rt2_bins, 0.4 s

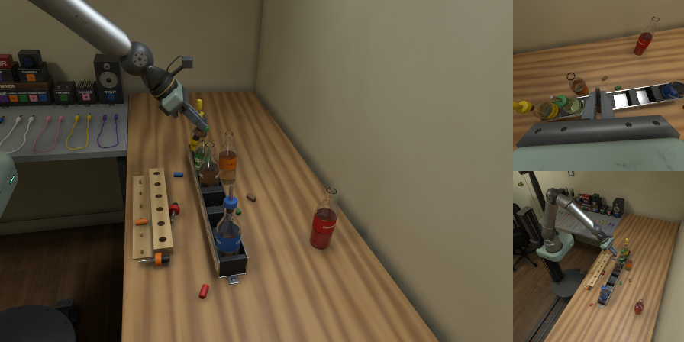R 645 31 241, 67 -5 -74, -8 -100 0, 8. Base. Camera 516 -839 655, 27 80 -53, 96 -27 9

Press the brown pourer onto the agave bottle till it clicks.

0 140 131 134 122 55 152 255 128 128 128
